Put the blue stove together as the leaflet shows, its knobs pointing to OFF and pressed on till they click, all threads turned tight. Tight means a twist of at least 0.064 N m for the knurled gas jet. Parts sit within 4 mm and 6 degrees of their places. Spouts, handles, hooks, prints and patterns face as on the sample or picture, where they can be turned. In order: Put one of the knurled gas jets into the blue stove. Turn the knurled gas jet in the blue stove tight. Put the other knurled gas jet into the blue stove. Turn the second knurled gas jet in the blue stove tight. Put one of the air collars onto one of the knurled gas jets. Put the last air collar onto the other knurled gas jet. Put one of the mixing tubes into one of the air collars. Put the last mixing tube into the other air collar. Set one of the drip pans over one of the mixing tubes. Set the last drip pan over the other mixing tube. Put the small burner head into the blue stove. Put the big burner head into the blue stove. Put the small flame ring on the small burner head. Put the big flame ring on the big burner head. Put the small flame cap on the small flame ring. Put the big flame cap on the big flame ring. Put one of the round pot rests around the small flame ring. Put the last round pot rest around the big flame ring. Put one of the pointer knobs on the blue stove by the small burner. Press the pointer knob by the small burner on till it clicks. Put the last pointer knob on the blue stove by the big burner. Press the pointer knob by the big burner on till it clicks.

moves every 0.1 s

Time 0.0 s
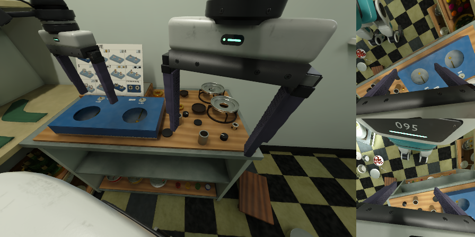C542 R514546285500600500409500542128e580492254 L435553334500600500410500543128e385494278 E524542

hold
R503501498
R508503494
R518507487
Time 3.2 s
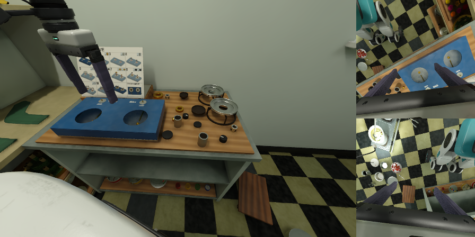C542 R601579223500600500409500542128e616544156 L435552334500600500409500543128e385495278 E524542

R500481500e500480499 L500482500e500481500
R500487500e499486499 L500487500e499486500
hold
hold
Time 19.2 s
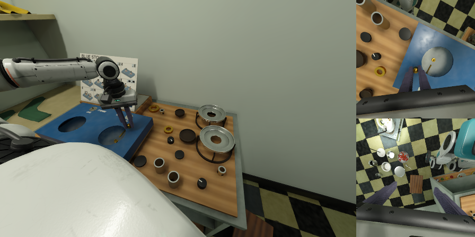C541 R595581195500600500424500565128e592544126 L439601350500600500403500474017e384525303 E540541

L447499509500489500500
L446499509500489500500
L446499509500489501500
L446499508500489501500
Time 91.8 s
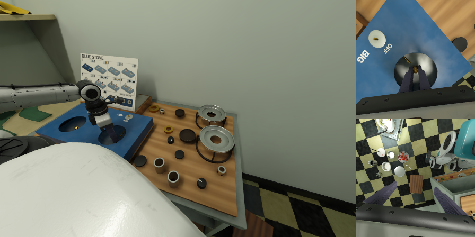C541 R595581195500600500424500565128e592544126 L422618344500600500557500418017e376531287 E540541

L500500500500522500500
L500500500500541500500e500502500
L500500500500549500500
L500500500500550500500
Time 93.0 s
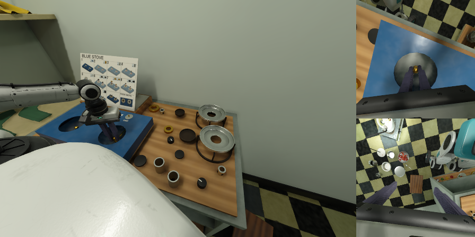C541 R595580195500600500424500565128e592543126 L422618344500600500400500491017e376530287 E540541

L500500501500551500500
L500500501500551500500
L500500501500551500500e499502499
L501500501500550500500
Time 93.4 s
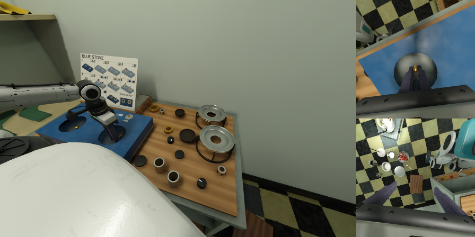C541 R595581195500600500424500565128e592544126 L422618344500600500423500564017e376531287 E540541

L501500501500550500500
L501500501500551500500
L501500500500551500500e500502500
L501500500500551500500
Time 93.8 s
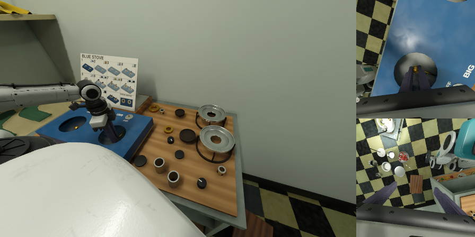C541 R595581195500600500424500565128e592544126 L422618344500600500490500599017e376531288 E540541

L501500500500551500500
L501500500500550500500e500499500
L501500500500550500500
L501500500500551500500e500502500
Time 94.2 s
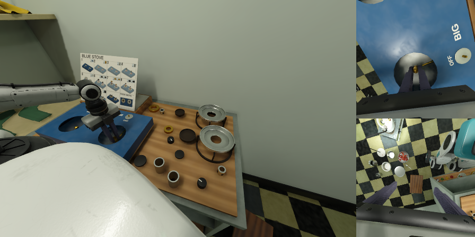C541 R595580195500600500424500565128e592544126 L422618344500600500555500584017e376530287 E540541

L501500500500551500500
L501500500500551500500
L501500500500551500500e500501500
L501500500500551500500
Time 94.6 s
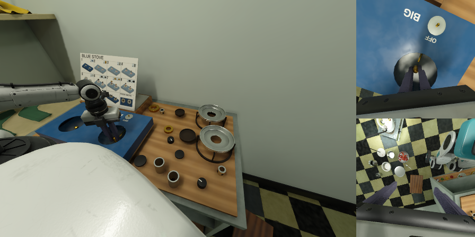C541 R595580195500600500424500565128e592543126 L422618344500600500599500511017e376530287 E540541

L500500500500551500500
L500500500499547500510
L500500500499528500500e500501501
L501500500500509500500
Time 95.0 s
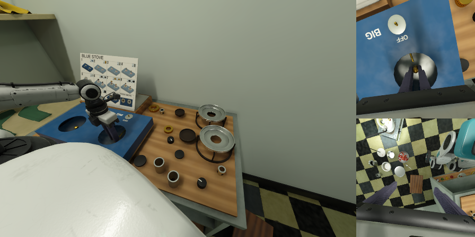C541 R595580195500600500424500565128e592543126 L422618344500600500586500450017e376530288 E540541

hold
L500500500500497500500
L499500500500478500500
L499500500500459500500e500501500
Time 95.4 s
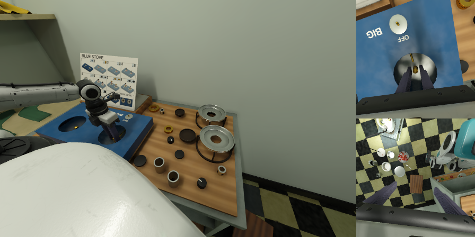C541 R595580195500600500424500565128e592543126 L422618344500600500592500461027e376530287 E540541

L500500500500451500500
L500500500500449500500
L500500500500449500500e500502500
L500500500500450500500
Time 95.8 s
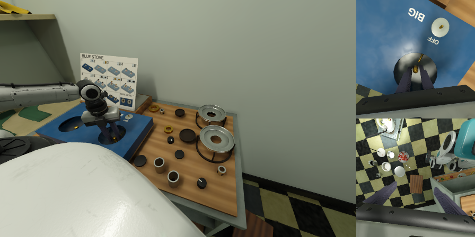C541 R595580195500600500424500565128e592543126 L422618344500600500593500536027e376531287 E540541

L500500500500450500500
L500500500500449500500e500501500
L500500500500449500500
L500500500500450500500
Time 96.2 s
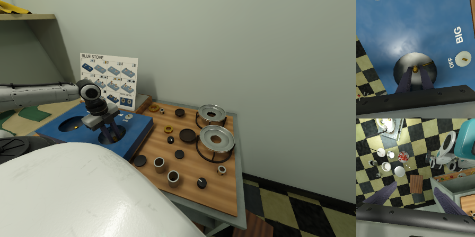C541 R595580195500600500424500565128e592543126 L422618344500600500549500587027e376531287 E540541

L500500500500450500500e500501500
L500500500500449500500
L500500500500449500500
L500500500500449500500e501501502
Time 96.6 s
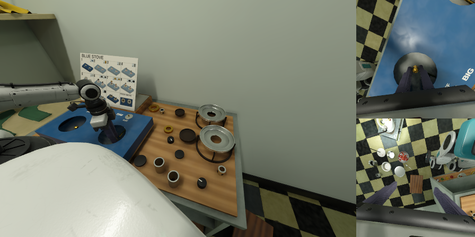C541 R595580195500600500424500565128e592543126 L422618344500600500464500593027e376530287 E540541

L500500500500450500500
L500500500500450500500
L500500499500449500500e500502500
L500500500500449500500
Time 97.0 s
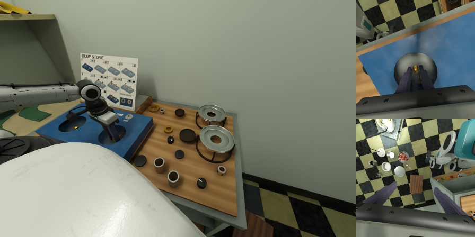C541 R595580195500600500424500565128e592544126 L422618344500600500409500541027e376531287 E540541

L500500500500450500500
L500500500500450500500e499502499
L500500500500449500500
L500501500500449499500
